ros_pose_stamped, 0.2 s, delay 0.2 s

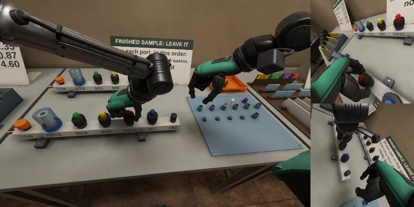R 368 -259 172, 0 0 -100, 82 57 0, 13, tips 15 27 124, 15 66 126, 7 43 74, -10 40 66, -22 39 59. L 427 -42 91, 1 -1 -100, -67 -74 0, 45, tips 15 -17 124, 24 -76 125, 6 -77 125, -10 -40 66, -22 -39 60. Base. Head -19 36. Camera 149 -29 408, 67 -26 -69, -32 -95 5
right_pose: {position: {x: 0.3678, y: -0.2594, z: 0.1717}, orientation: {x: -0.463, y: -0.887, z: 0.001, w: 0.002}}
right_gripper: {position: 0.0128}
right_thumb: {thumb_x: 0.0152, thumb_y: 0.0270, thumb_z: 0.1243}
right_index: {index_x: 0.0149, index_y: 0.0662, index_z: 0.1257}
right_middle: {middle_x: 0.0067, middle_y: 0.0434, middle_z: 0.0737}
right_ring: {ring_x: -0.0101, ring_y: 0.0401, ring_z: 0.0658}
right_little: {little_x: -0.0218, little_y: 0.0393, little_z: 0.0594}
left_pose: {position: {x: 0.4273, y: -0.0421, z: 0.0909}, orientation: {x: 0.934, y: -0.358, z: 0.006, w: 0.003}}
left_gripper: {position: 0.0446}
left_thumb: {thumb_x: 0.0151, thumb_y: -0.0168, thumb_z: 0.1240}
left_index: {index_x: 0.0237, index_y: -0.0763, index_z: 0.1252}
left_middle: {middle_x: 0.0062, middle_y: -0.0766, middle_z: 0.1252}
left_ring: {ring_x: -0.0098, ring_y: -0.0405, ring_z: 0.0662}
left_little: {little_x: -0.0217, little_y: -0.0392, little_z: 0.0598}
base: {forward: 0.0000, left: 0.0000, turn_left: 0.000}
head: {pan: -0.330, tilt: 0.620}

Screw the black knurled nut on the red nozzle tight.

right_pose: {position: {x: 0.3680, y: -0.2593, z: 0.1715}, orientation: {x: -0.463, y: -0.887, z: 0.000, w: 0.002}}
right_gripper: {position: 0.0133}
right_thumb: {thumb_x: 0.0151, thumb_y: 0.0270, thumb_z: 0.1243}
right_index: {index_x: 0.0149, index_y: 0.0657, index_z: 0.1257}
right_middle: {middle_x: 0.0066, middle_y: 0.0435, middle_z: 0.0739}
right_ring: {ring_x: -0.0102, ring_y: 0.0404, ring_z: 0.0658}
right_little: {little_x: -0.0216, little_y: 0.0395, little_z: 0.0592}
left_pose: {position: {x: 0.4266, y: -0.0430, z: 0.0887}, orientation: {x: 1.000, y: 0.009, z: 0.002, w: 0.002}}
left_gripper: {position: 0.0451}
left_thumb: {thumb_x: 0.0150, thumb_y: -0.0163, thumb_z: 0.1239}
left_index: {index_x: 0.0236, index_y: -0.0761, index_z: 0.1252}
left_middle: {middle_x: 0.0062, middle_y: -0.0764, middle_z: 0.1252}
left_ring: {ring_x: -0.0098, ring_y: -0.0405, ring_z: 0.0663}
left_little: {little_x: -0.0215, little_y: -0.0392, little_z: 0.0599}
base: {forward: -0.0001, left: -0.0001, turn_left: 0.000}
